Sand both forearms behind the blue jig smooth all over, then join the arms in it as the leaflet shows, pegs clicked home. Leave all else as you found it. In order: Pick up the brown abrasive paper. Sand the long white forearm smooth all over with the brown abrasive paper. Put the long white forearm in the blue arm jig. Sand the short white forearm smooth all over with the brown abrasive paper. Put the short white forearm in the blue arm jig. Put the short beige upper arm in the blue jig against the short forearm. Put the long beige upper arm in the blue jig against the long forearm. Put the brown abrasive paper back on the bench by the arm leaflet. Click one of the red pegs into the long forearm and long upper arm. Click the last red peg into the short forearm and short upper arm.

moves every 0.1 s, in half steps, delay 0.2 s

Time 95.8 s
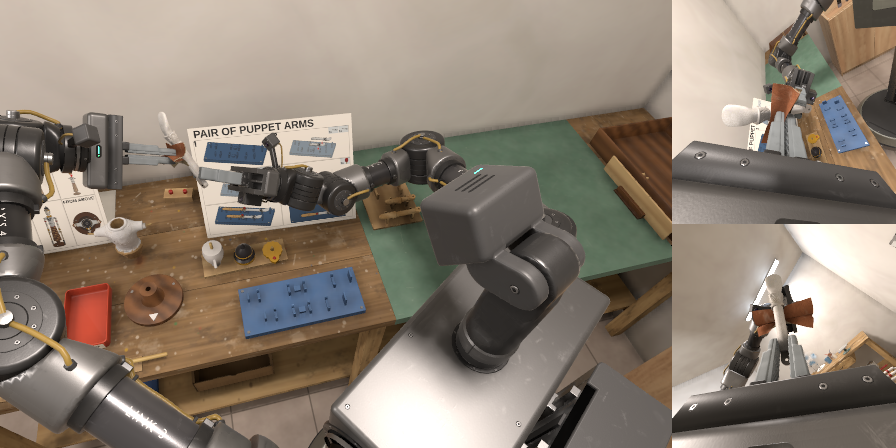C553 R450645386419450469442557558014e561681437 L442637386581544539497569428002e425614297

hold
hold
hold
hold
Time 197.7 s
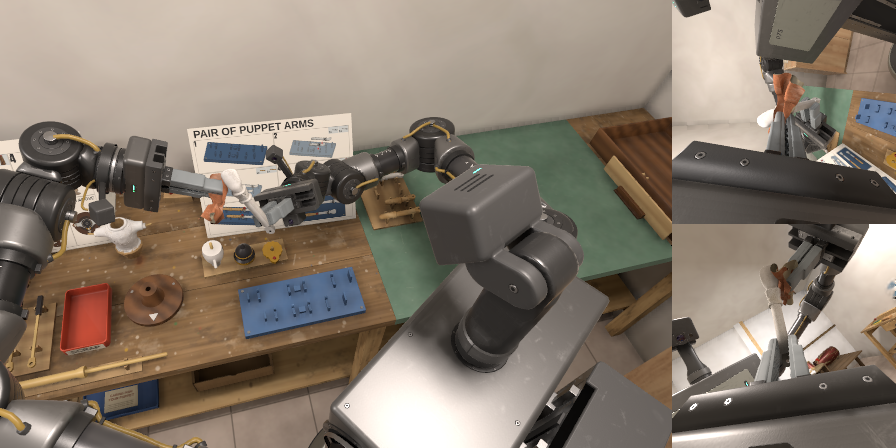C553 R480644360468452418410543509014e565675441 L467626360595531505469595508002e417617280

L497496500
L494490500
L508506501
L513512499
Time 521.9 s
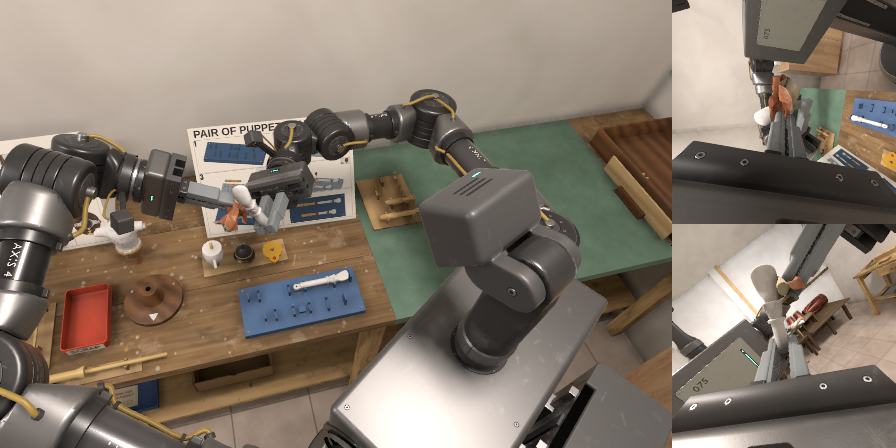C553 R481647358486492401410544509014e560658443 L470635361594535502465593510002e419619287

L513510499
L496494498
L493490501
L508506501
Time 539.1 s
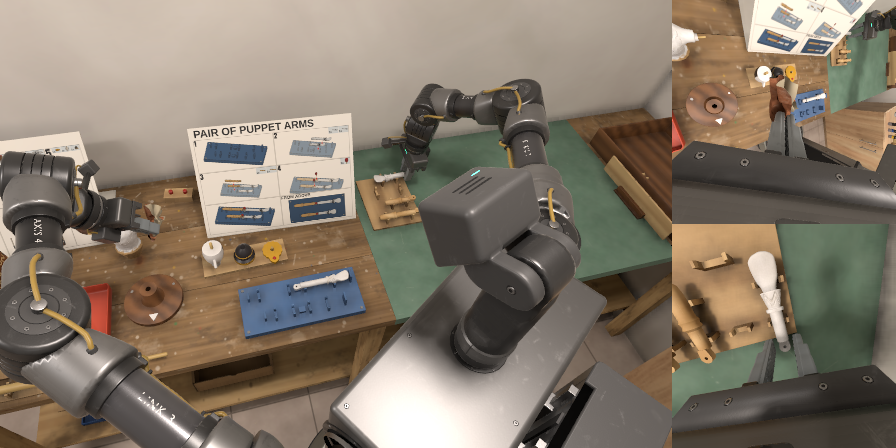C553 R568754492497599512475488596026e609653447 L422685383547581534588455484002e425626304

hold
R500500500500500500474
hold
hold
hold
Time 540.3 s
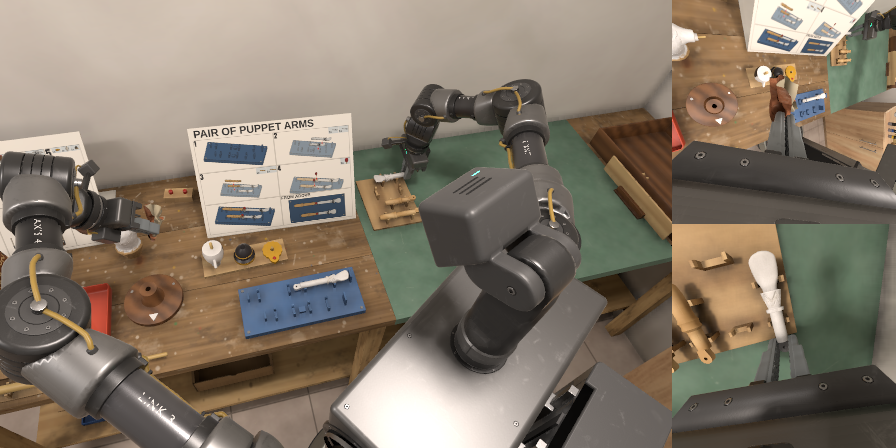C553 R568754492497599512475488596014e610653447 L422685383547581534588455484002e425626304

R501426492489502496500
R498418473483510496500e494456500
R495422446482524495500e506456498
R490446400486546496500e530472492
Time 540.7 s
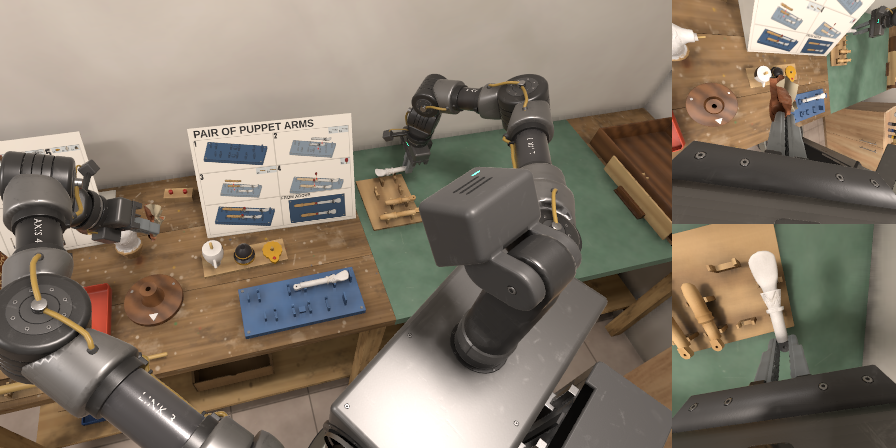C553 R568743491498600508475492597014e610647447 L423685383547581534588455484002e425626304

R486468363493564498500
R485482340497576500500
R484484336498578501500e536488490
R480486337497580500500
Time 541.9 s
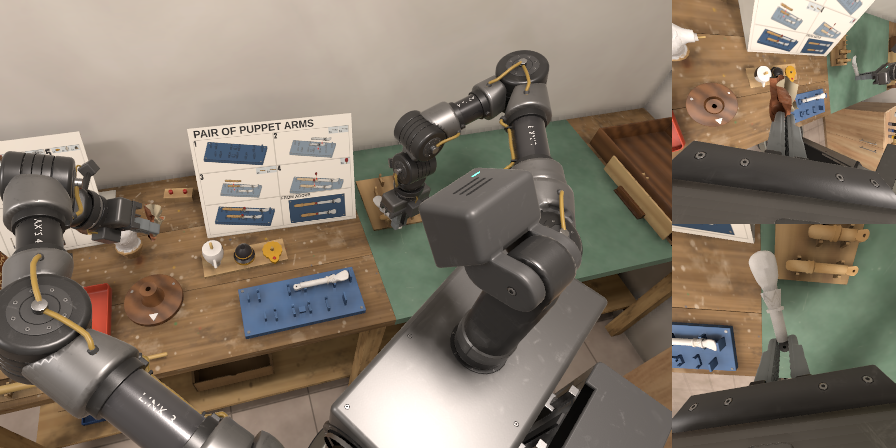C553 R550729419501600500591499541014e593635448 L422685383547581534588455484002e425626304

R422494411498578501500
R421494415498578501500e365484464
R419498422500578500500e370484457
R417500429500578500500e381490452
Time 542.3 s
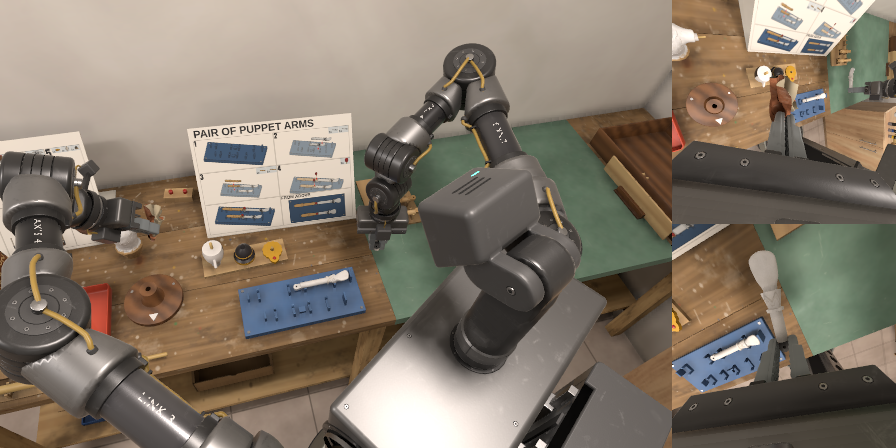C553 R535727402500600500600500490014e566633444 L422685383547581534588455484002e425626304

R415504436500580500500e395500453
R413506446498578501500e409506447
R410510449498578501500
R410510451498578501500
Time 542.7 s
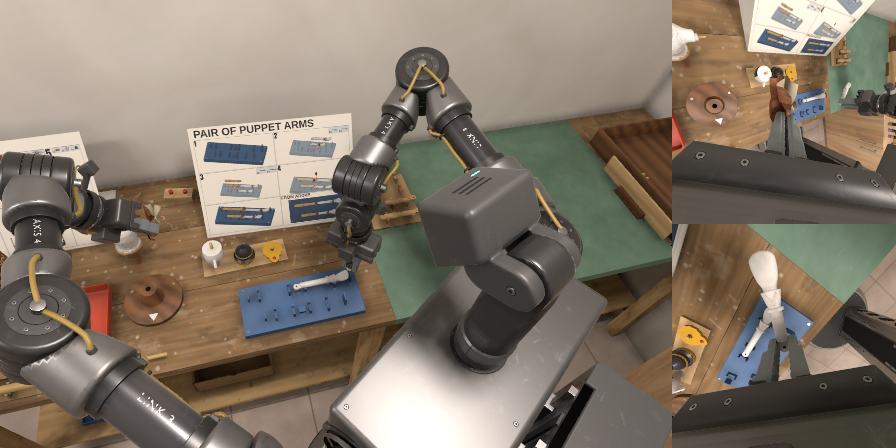C553 R518728388500600500581500441014e544632434 L422685383547581534588455484002e425626304

R412514454500576500500
R426530461500564500500
R445548471501548502500
R470558487501526502500
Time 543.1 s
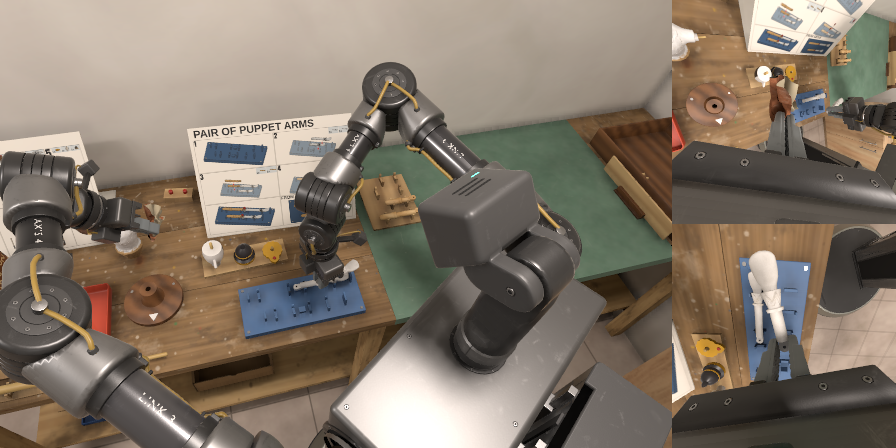C553 R501730379501600499541499409014e530636424 L422685383547581534588455484002e425626304

R490556498
R500536500
hold
R502500499
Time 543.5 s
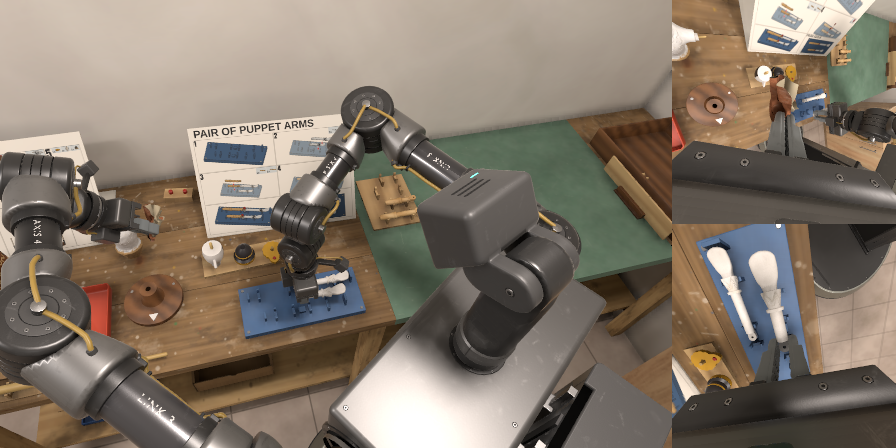C553 R495741376500600500526500403014e526645421 L422685383547581534588455484002e425626304

hold
hold
hold
hold
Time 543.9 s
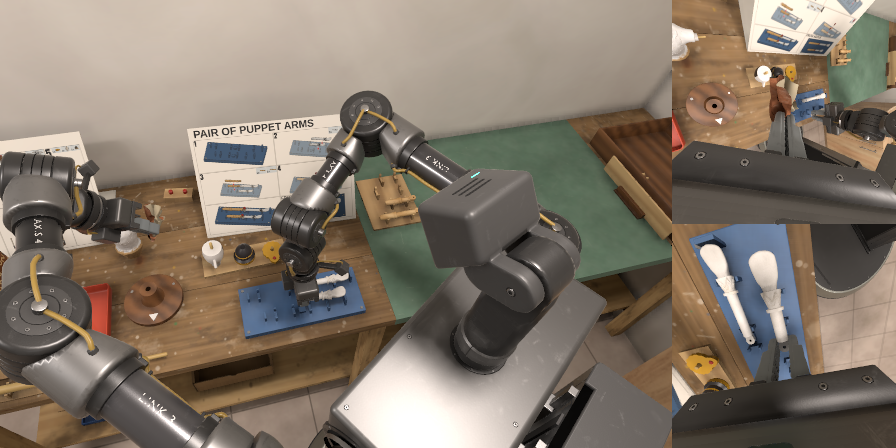C553 R495742376500600500526500403014e526645421 L422685383547581535588455484002e425626304

R500500500
R500512500e497506497
R500536500e495520497
R500552500
R500552503
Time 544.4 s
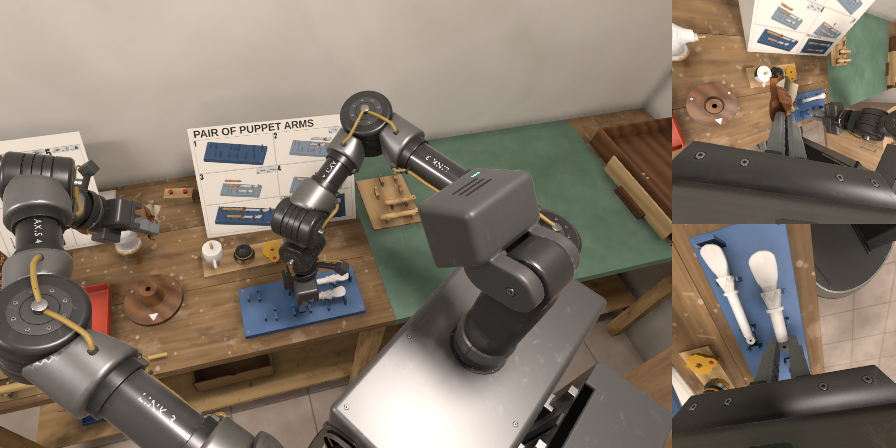C553 R495743376500600500526500403014e525647421 L422685383547581534588455484002e425626304

R500538500
R500522500
R502510499
hold
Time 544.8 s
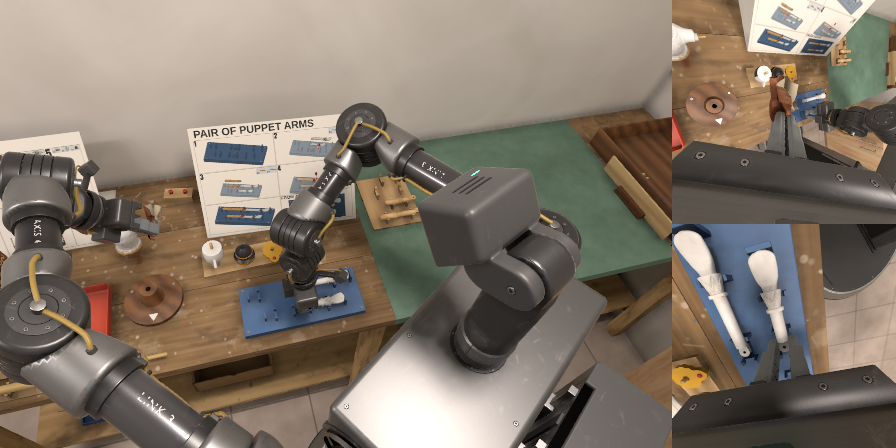C553 R495752376500600500526500403014e525653420 L422685383547581534588455484002e425626304

hold
hold
R500500500498502501513 L500500500
hold
hold
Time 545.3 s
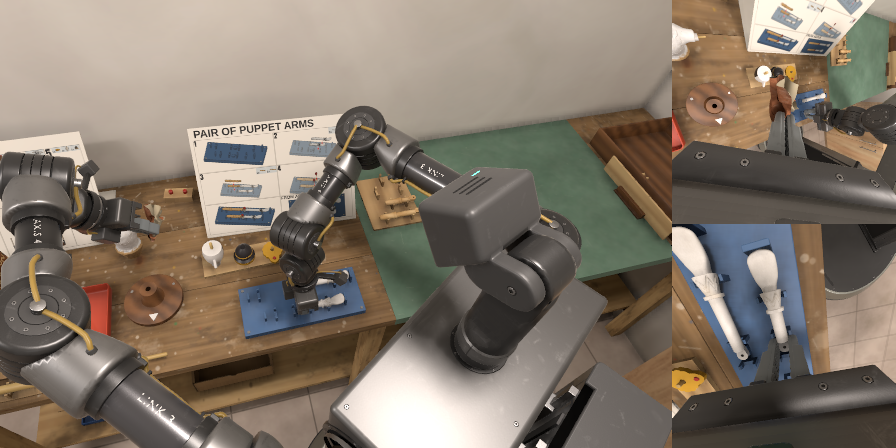C553 R495753376500600500526500403014e525653420 L422685383547581534588455484002e425626304

hold
hold
hold
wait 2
R500486500
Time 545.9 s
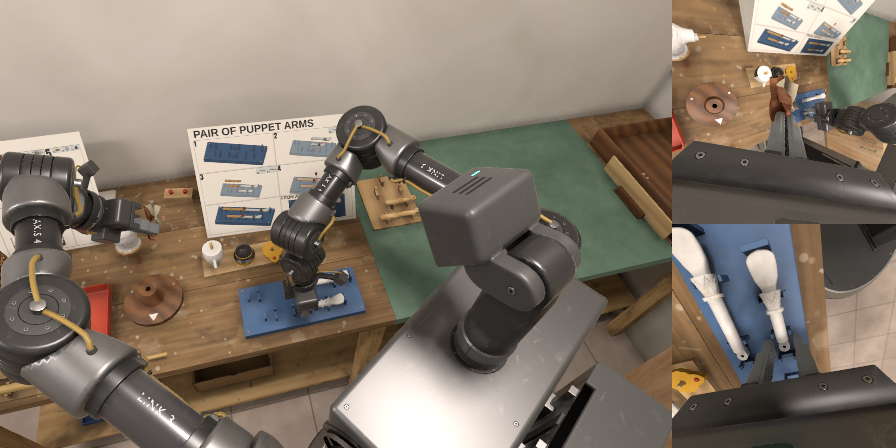C553 R495753376500600499525499403027e525654421 L422685383547581534588455484002e425626304

R500468500
R500442500
R502426499
R500430500
R500450500
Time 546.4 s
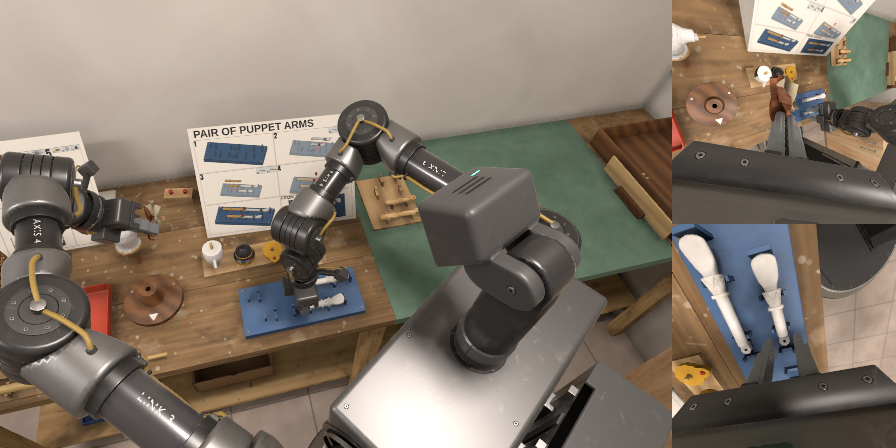C553 R495745376499600499525500403027e526647422 L422685383547581534588455484002e425626304

R500476500
hold
hold
hold
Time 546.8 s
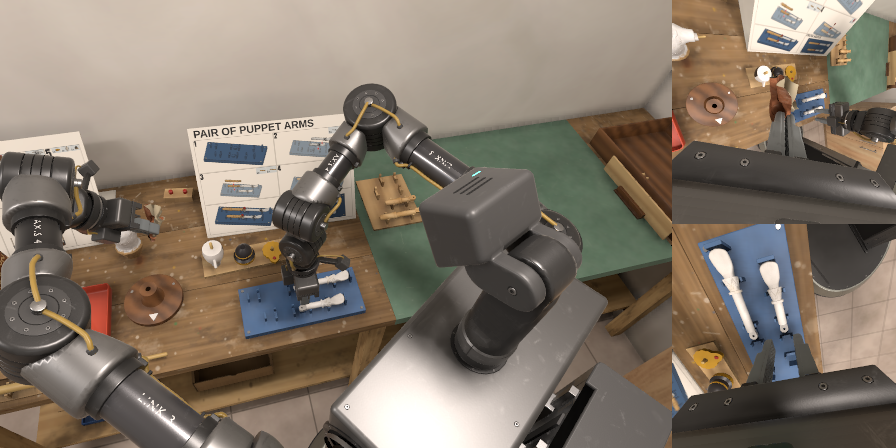C553 R495737376500600499525499403027e527642422 L422685383547581534588455484002e425626304

R512500511500498500505e509492508
R524500527
R543500552
R560502572
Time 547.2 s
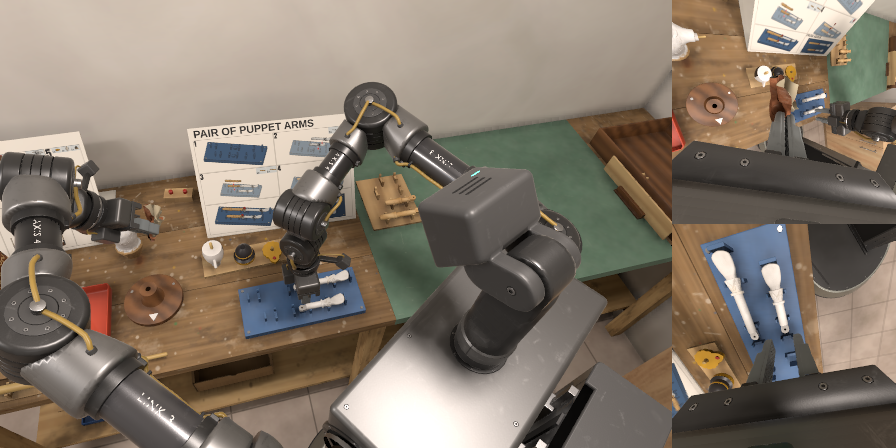C553 R497737378500600499526500404027e528641424 L422685383547581535588455484002e425626304

R572502586
R574502587e595492560
R572500586502500499500
R572500586
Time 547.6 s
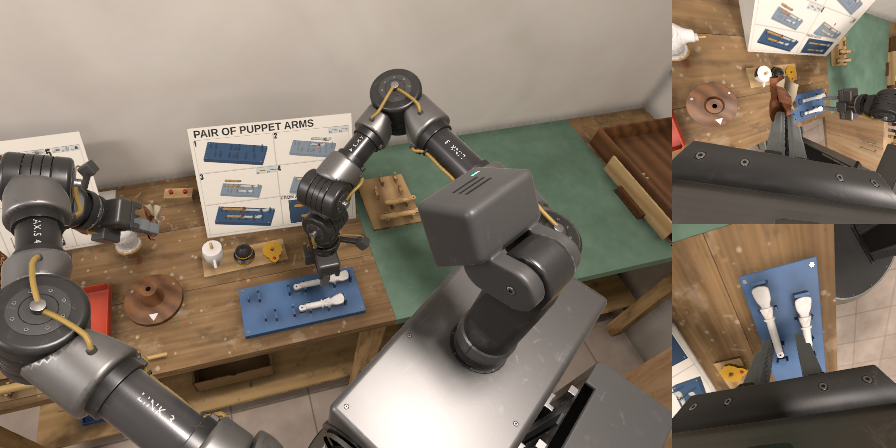C553 R510737394499600499526499403032e545640435 L422685383547581534588455484002e425626304

R571500587
R574502587
R574502587
R574502587e608496523
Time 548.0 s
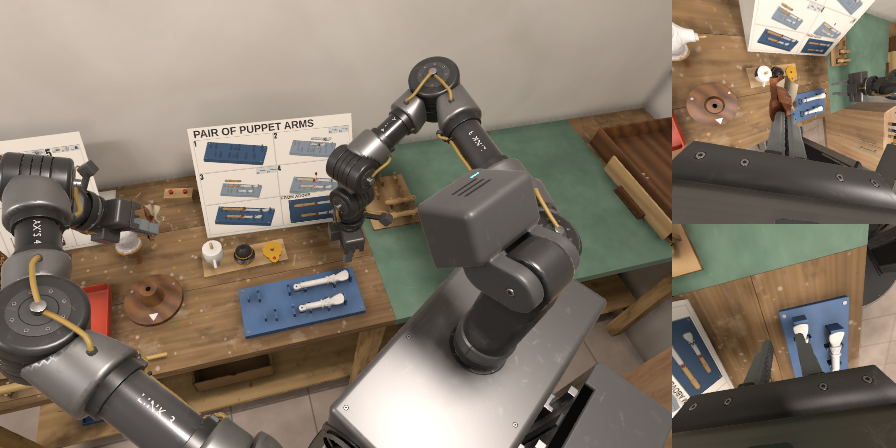C553 R524737411500600500526500404032e566640445 L422685383547581535588455484002e425626304

R572502588
R571500587
R572502586
R572502586
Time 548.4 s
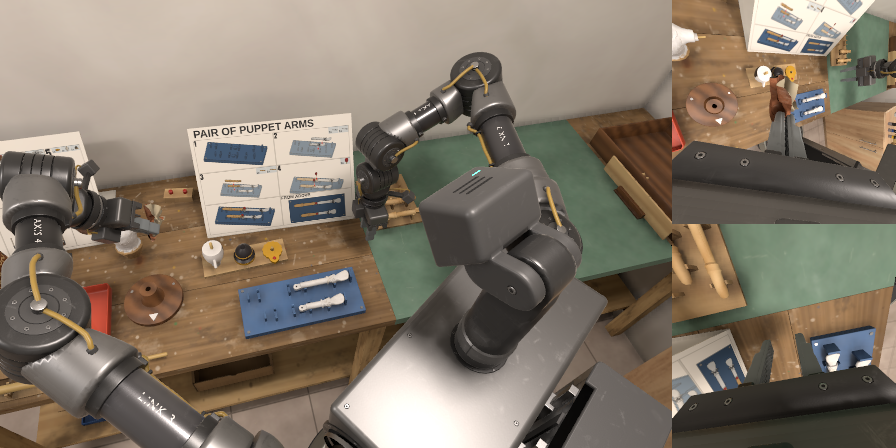C553 R538737428500600500526500404032e588640448 L422685383547581534588455484002e425626304

R574502587e591500495
R572500586
R572500586
R572500588
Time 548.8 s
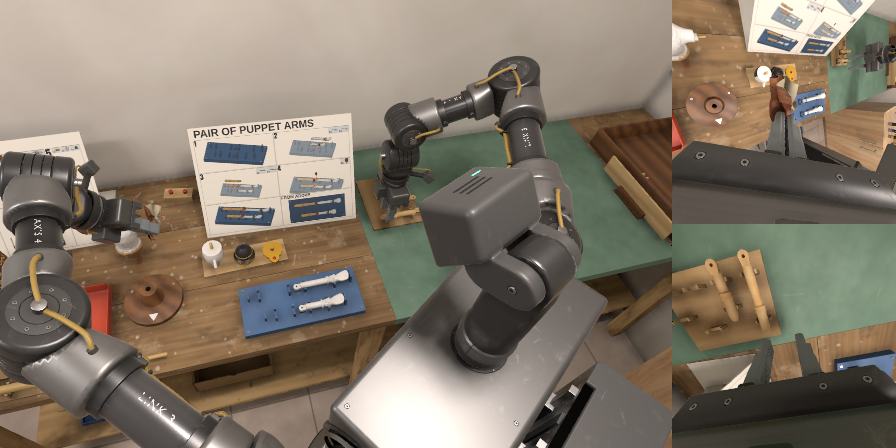C553 R552738445500600499526500404032e606640448 L422685383547581534588455484002e425626304

R571502587
R568502581502500499500
R554502562e527500492
R537500542
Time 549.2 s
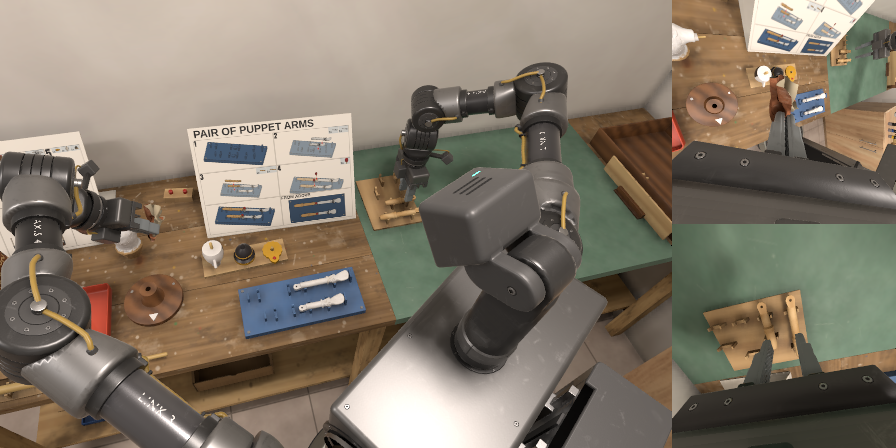C553 R566738462500600499526500404032e618642445 L422685383547581534588455484002e425626304

R516498521
hold
hold
hold
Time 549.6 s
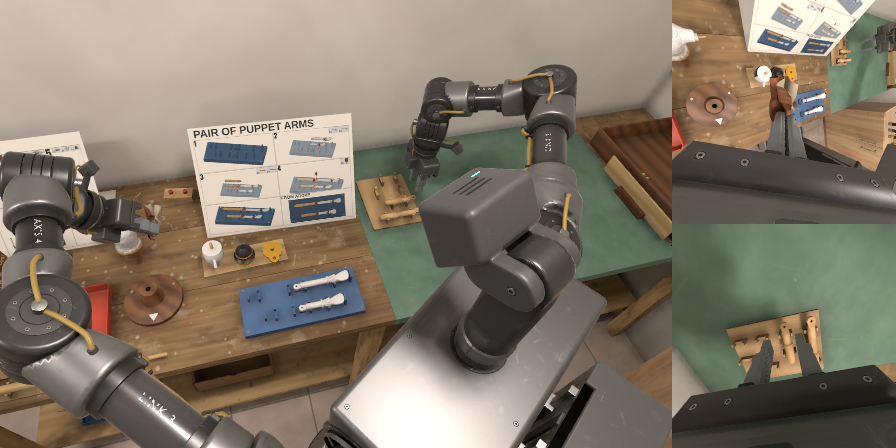C553 R571738467500600500526500404032e620642445 L422685383547581534588455484002e425626304

hold
R500500500
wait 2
R490510498
R479524494e480520507
R463546488
R451562484
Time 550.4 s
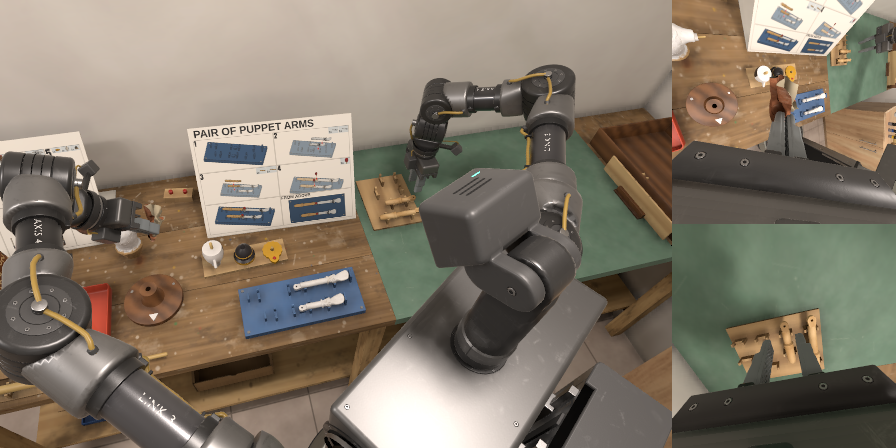C553 R569740467500600500526500404032e618643445 L423685383547581534588455484002e425626304

R460564487
R481554493
R496536498
R502524499
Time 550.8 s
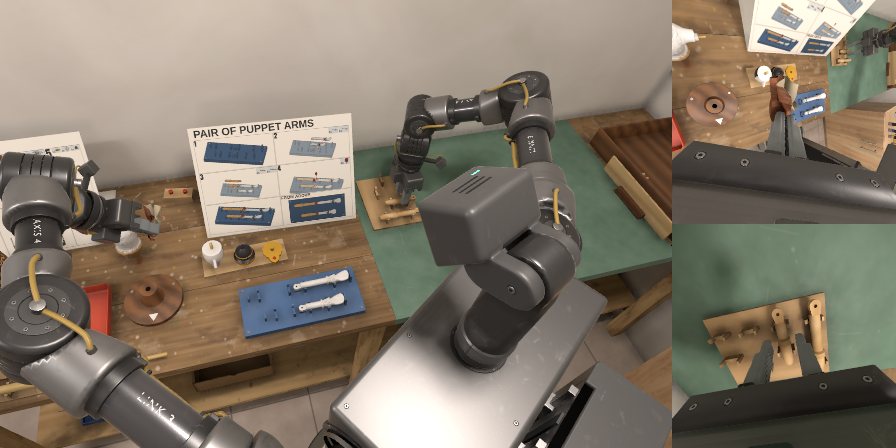C553 R562752465501600500526500404032e610649447 L422685383547581534588455484002e425626304

hold
R500504500
hold
hold
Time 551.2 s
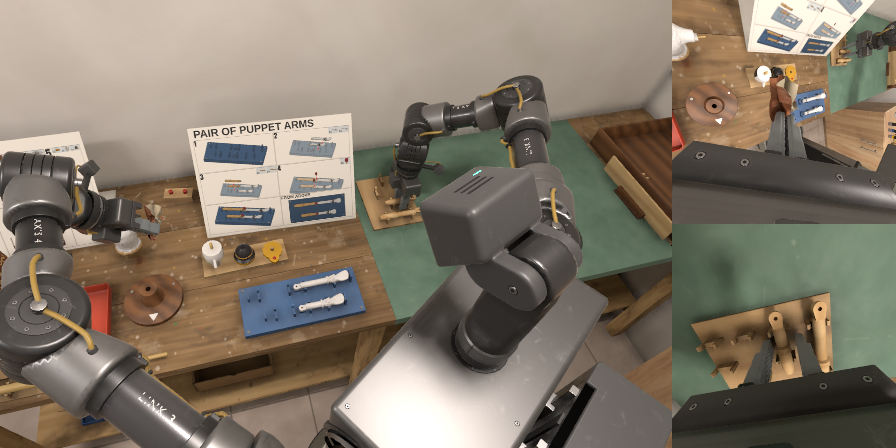C553 R562755465500600500526500404032e609651448 L422685383547581534588455484002e425626304

hold
R500500500500500500468
hold
hold
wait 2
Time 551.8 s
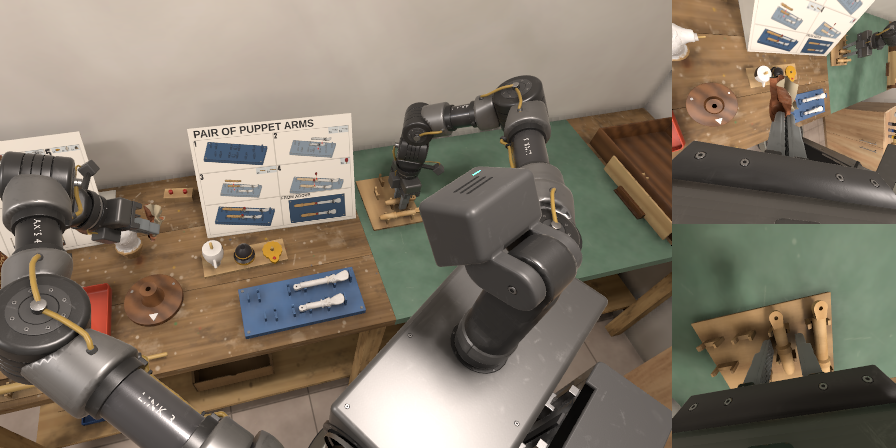C553 R562755465500600500526500404024e609651448 L422685383547581534588455484002e425626304

hold
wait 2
R502482499
R502460499
R497428497
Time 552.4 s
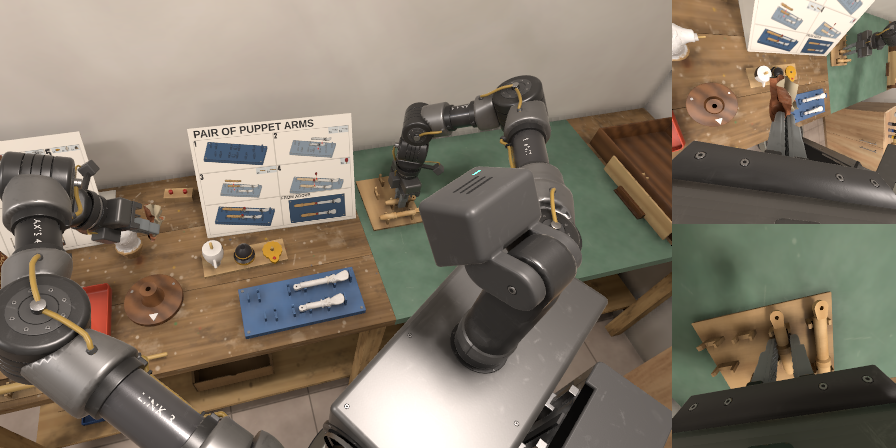C553 R562755465500600500526500404019e609651448 L422685383547581534588455484002e425626304

R487412485
R455428449e486462502
R422458408e446474508
R396482381e410486512
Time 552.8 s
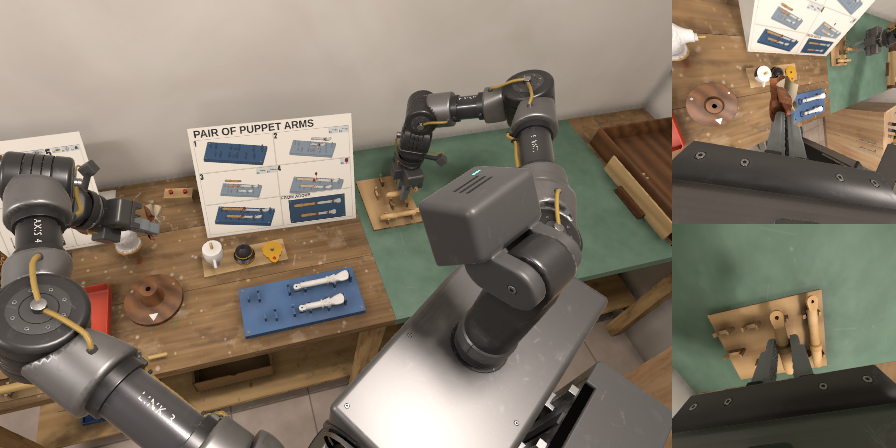C553 R561741463500600500526500403019e612644447 L423685383547581534588455484002e425626304

R387490371e383490509
R384492365e368492504
R390496365e356494493
R387496365
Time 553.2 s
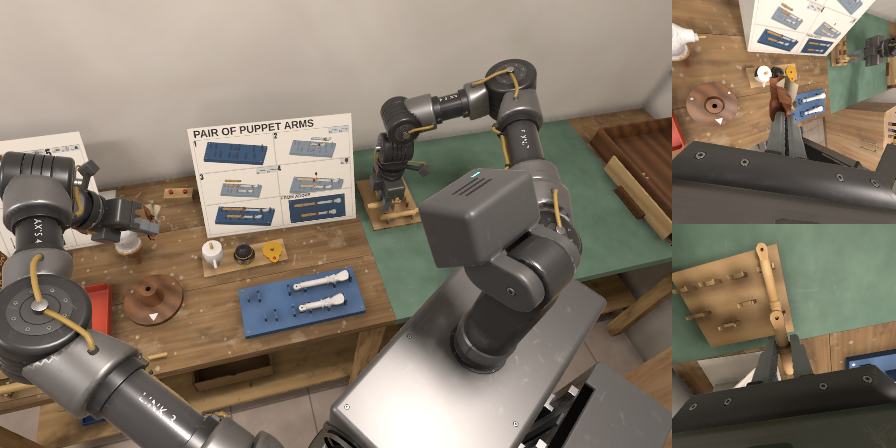C553 R541737440501600501526501404019e591642449 L422685383547581534588455484002e425626304

R387498368498502501500
R386500366
R387502365e341506437
R388504366e345506423
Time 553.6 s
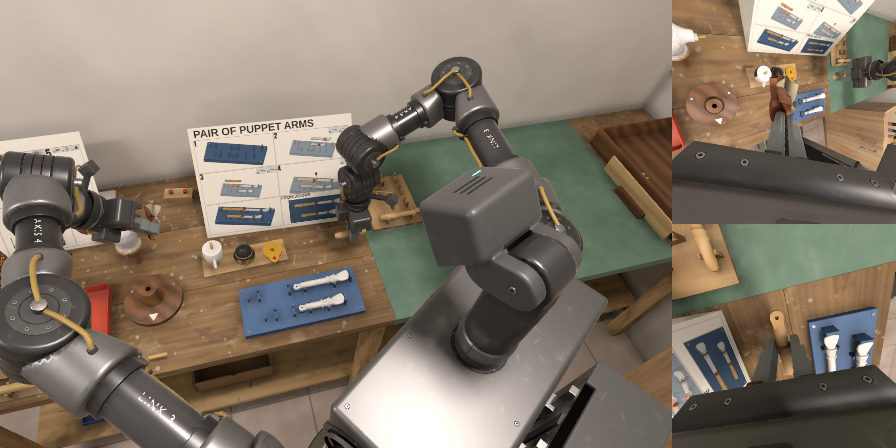C553 R519737414500600501525500403019e560642443 L422685383547581534588455484002e425626304

R388504366e353508411
R388504369e365512400
R398514377e381520394
R429530416
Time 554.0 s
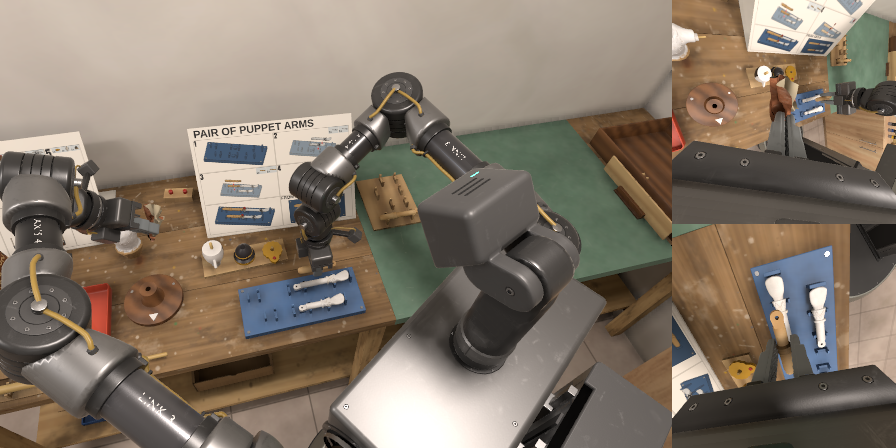C553 R497738388500600500525500403019e531644426 L422685383547581534588455484002e425626304

R463548458
R492552491
R501540502
R503522503
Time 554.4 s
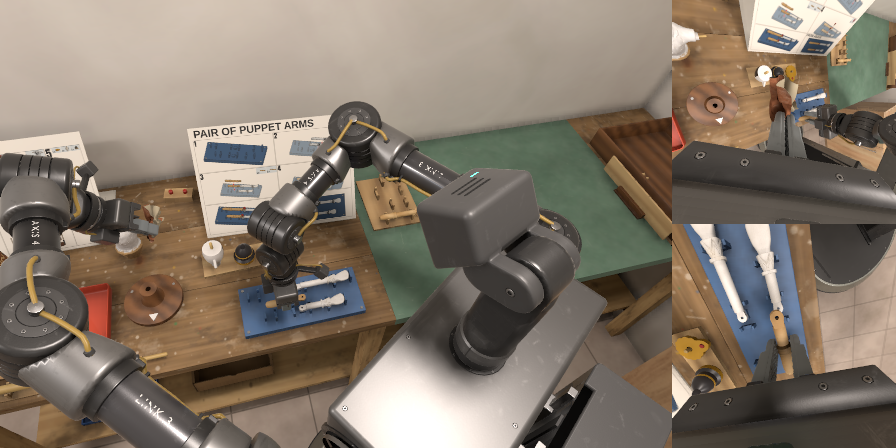C553 R484744373501600500525500403019e520651415 L422685382547581535588455484002e425626304

hold
hold
R500498500
hold
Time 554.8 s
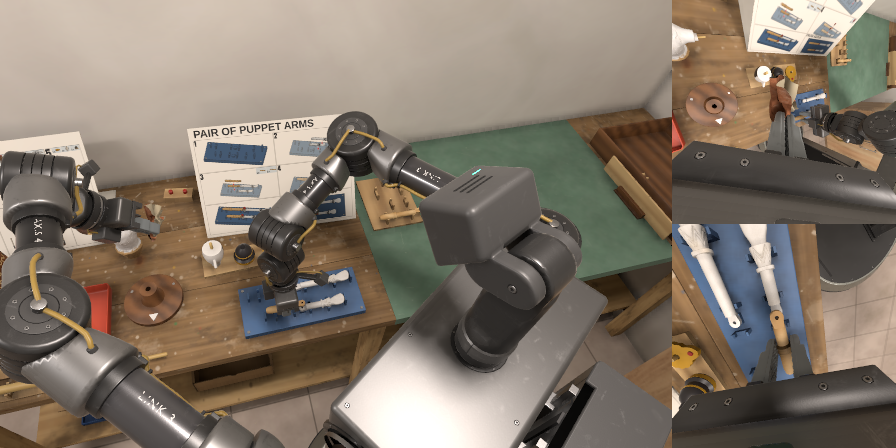C553 R485748373500600500525500403019e520653415 L422685383547581534588455484002e425626304

hold
hold
hold
R500502500494500500500
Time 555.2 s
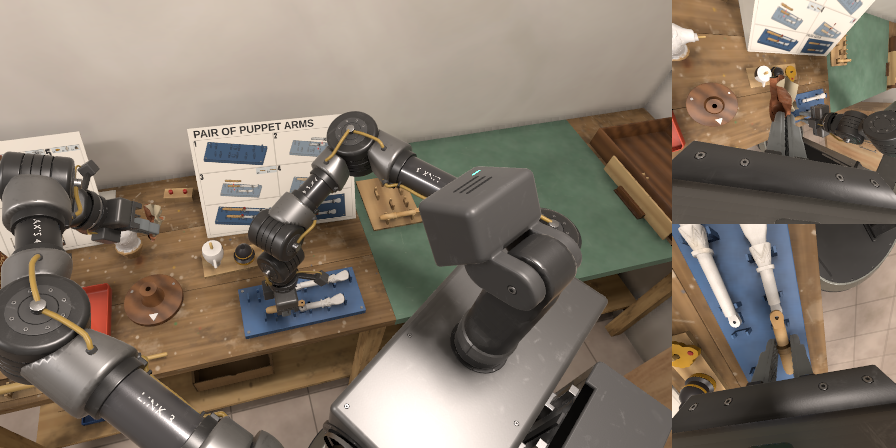C553 R485748373500600500525500403019e520653415 L422685383547581534588455484002e425626304

R500506500487500498500
R502512499476500494500
R502516499472500492500
R503518500475500493500
R501518502483500496500
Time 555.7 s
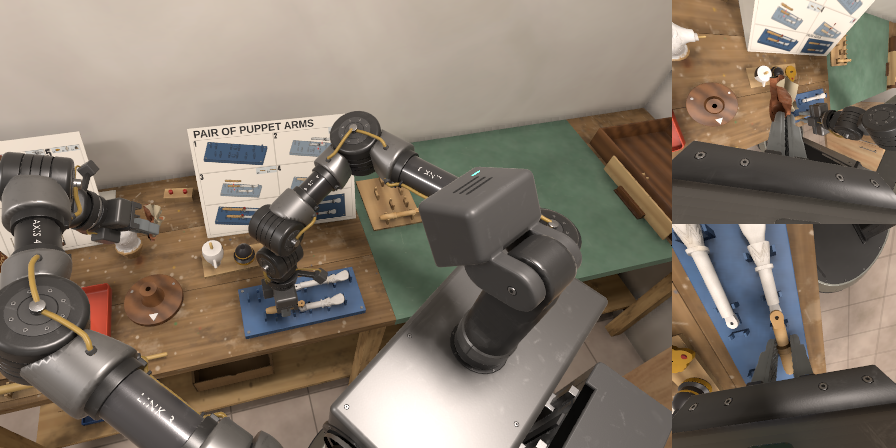C553 R485750373503599490525489404019e524656419 L422685383547581535588455484002e425626304

R502516499
R500512500
hold
R500502500
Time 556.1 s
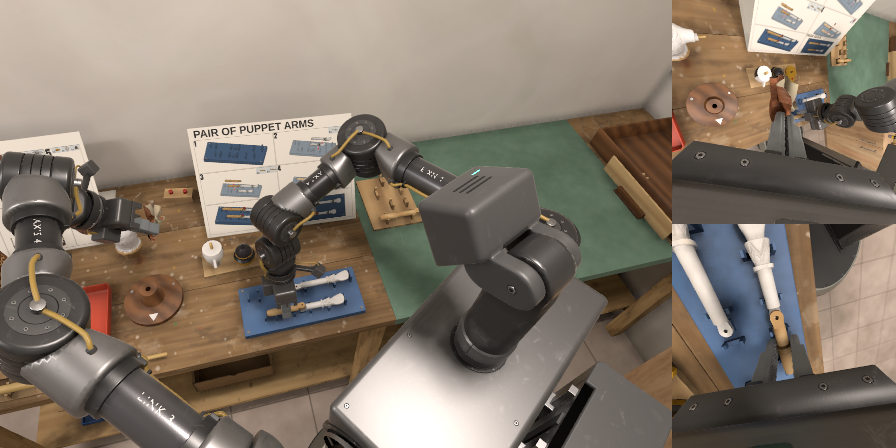C553 R485753373505598480525479405019e526660420 L422685383547581534588455484002e425626304

hold
hold
R502500499500500500510
hold
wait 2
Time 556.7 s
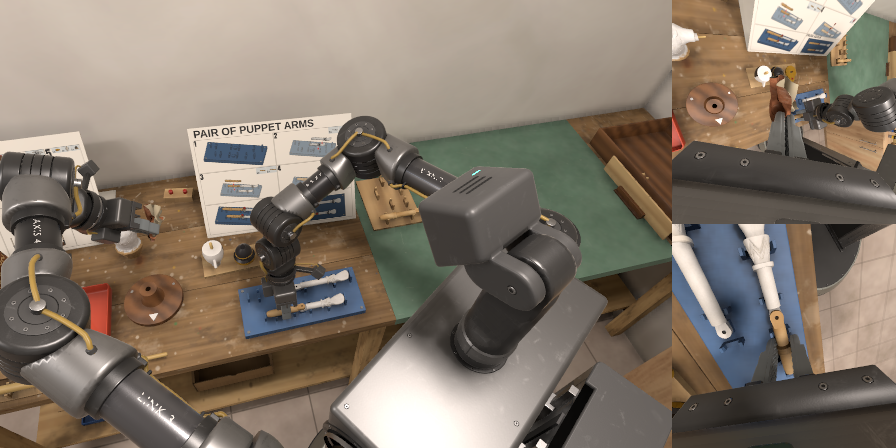C553 R485754373505598480525479405019e526660420 L422685383547581534588455484002e425626304

hold
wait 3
R500478500
R503456503500500500503
R515440514501500502500e513452521
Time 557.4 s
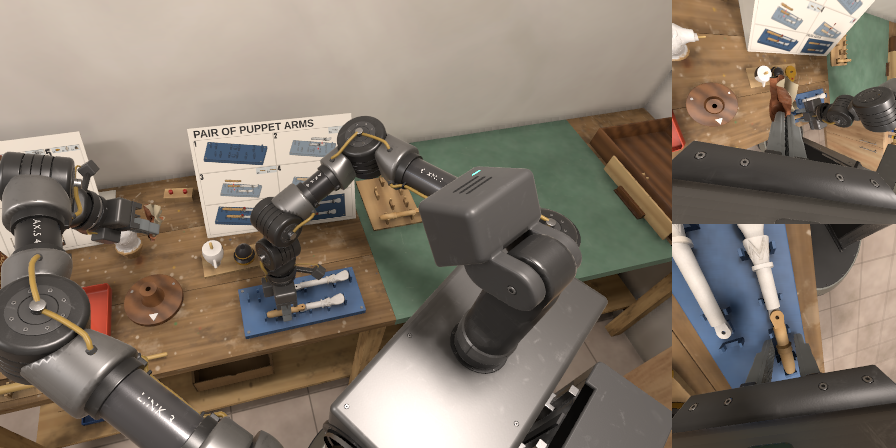C553 R485753373505598480525479405029e526660420 L422685383547581534588455484002e425626304

R533444529503500500500
R556462552504500499500
R573482569506500500500
R584494578
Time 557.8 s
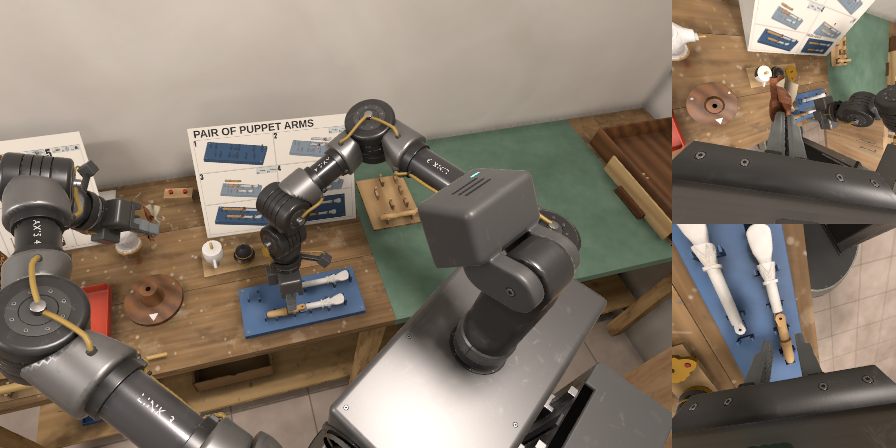C553 R490742378505598482525481405032e531651426 L422685383547581535588455484002e425626304

R585496579504500502500
R584496578506500500500e589484553
R584496575506500500500e590482546
R583496576506500500500e594484540
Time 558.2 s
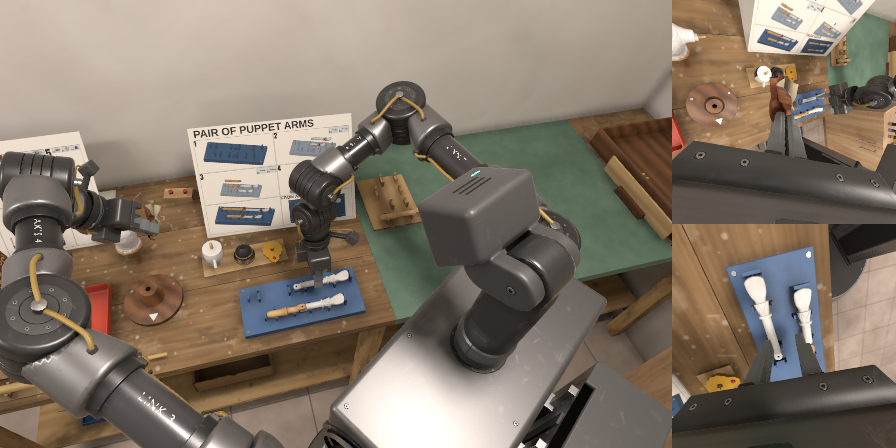C553 R507741394504599485525485404032e549649438 L422685383547581534588455484002e425626304

R584496578506500500500e601486539
R584496578506500500500
R586496577506500500500
R586496577506500500500
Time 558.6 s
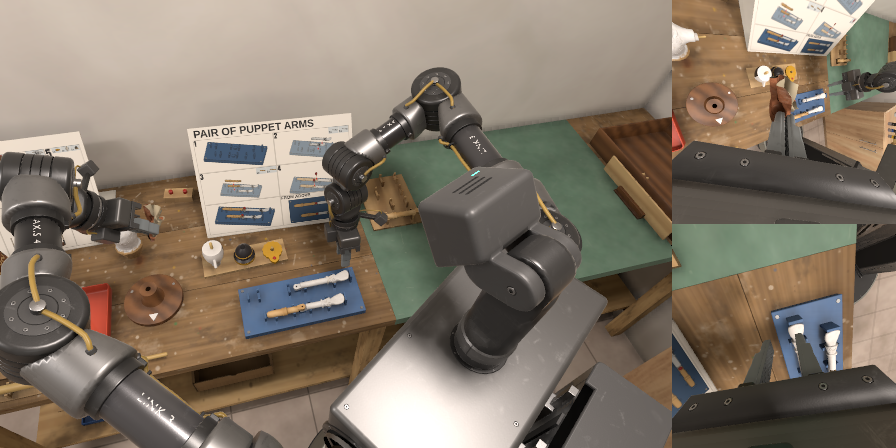C553 R523741409503599489525488404032e568646446 L422685383547581534588455484002e425626304

R584496578506500500500
R583496576507500502500e609488509
R584496578507500502500
R584496578506500500500
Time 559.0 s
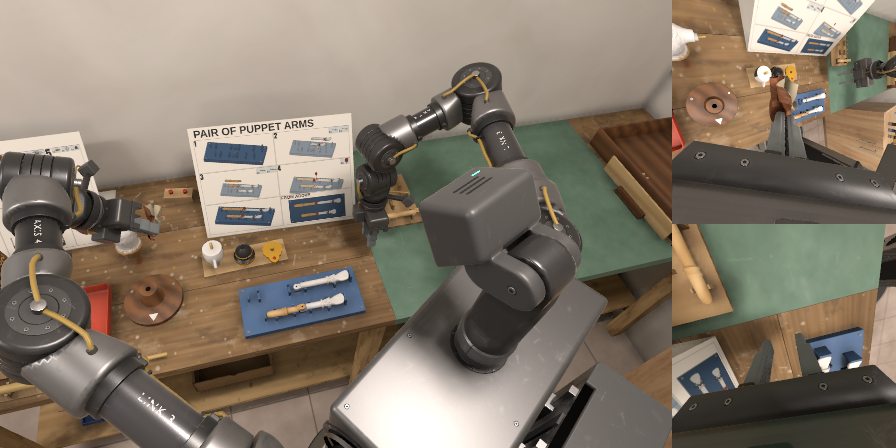C553 R540740424502600492525492404032e590645449 L422685383547581534588455484002e425626304

R584496578506500500500
R584496578506500500500
R583496576507500502500
R581496575506500500500
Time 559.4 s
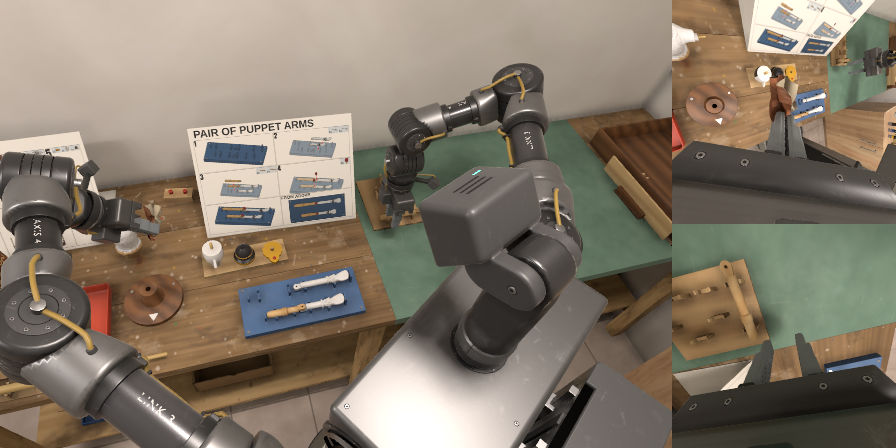C553 R556739439501600496526496403032e610645447 L422685383547581534588455484002e425626304

R579496572506500500500
R563496557506500500500e555496481
R543496540e536496487
R519498518
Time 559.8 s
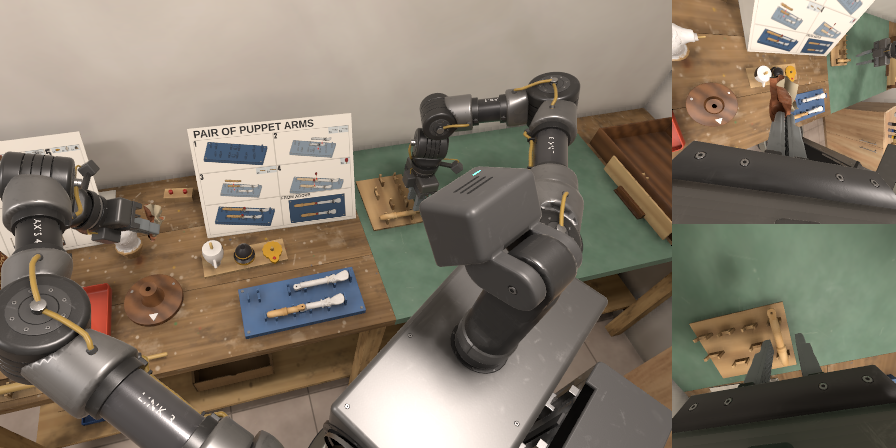C553 R571738453500600499526499403032e626646443 L422685383547581534588455484002e424626304

hold
hold
hold
hold
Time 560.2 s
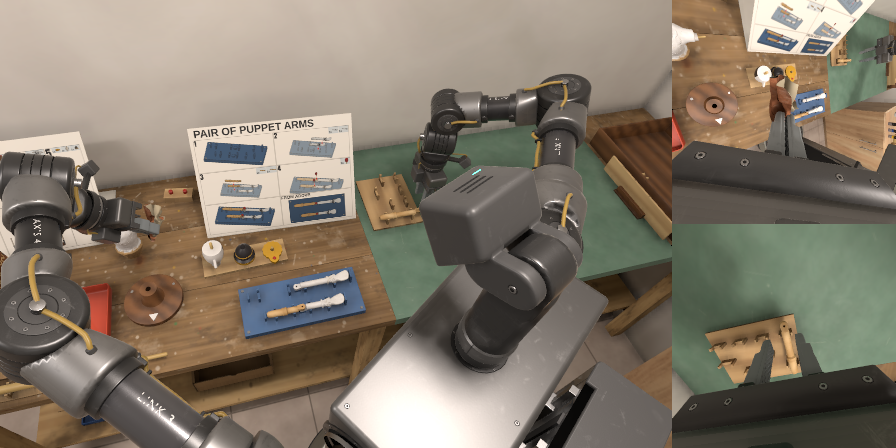C553 R574738455500600500526500403032e628645442 L422685383547581534588455484002e424626304

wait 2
R490510498
R479524494
R462546490
R453562488
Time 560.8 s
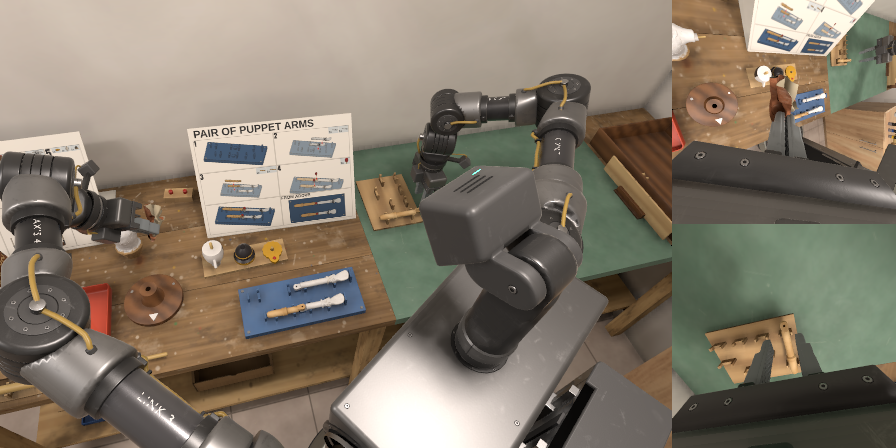C553 R572739455500600500526500403032e625646443 L422685383547581534588455484002e424626304

R462564490
R480554496
R496536498
R502522499
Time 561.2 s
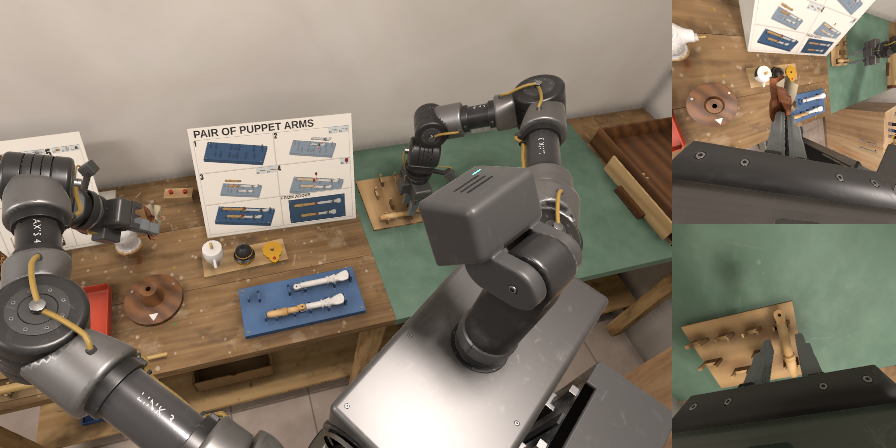C553 R565751453500600500526500403032e616651446 L422685383547581534588455484002e424626304

R502512499
hold
hold
hold
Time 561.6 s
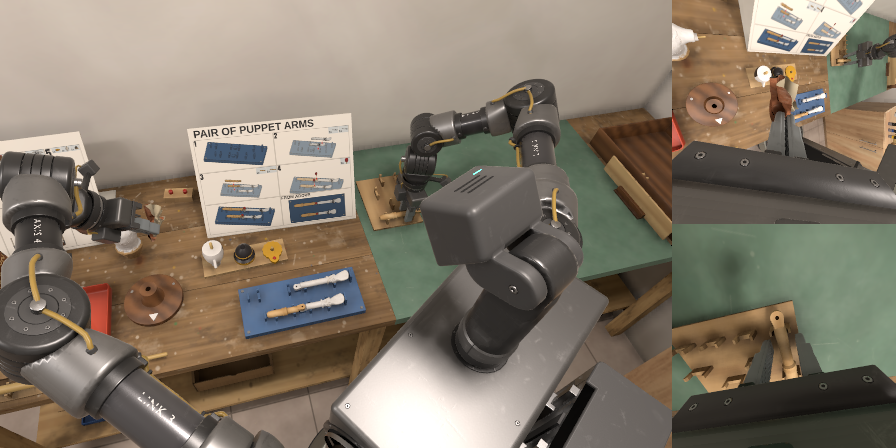C553 R565755453500600500526500403032e615652446 L422685383547581534588455484002e424626304

hold
R502498499500500500468
hold
hold
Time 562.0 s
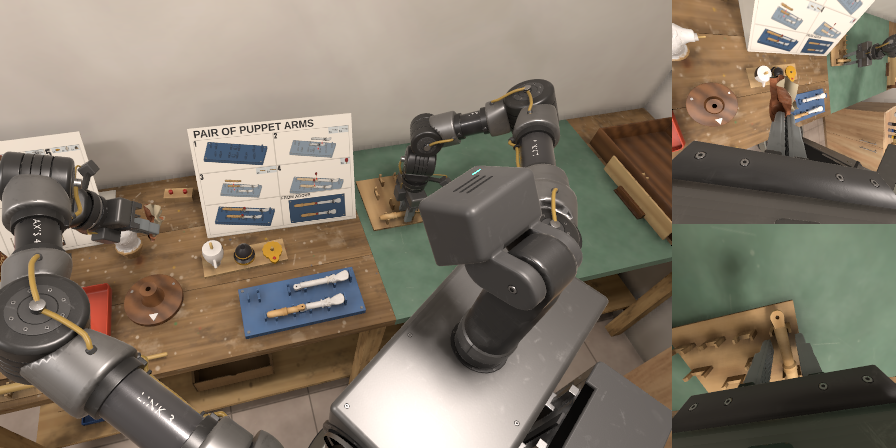C553 R565755453500600500526500403032e615652446 L422685383547581534588455484002e424626304

hold
hold
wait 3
R500482500
R499460498
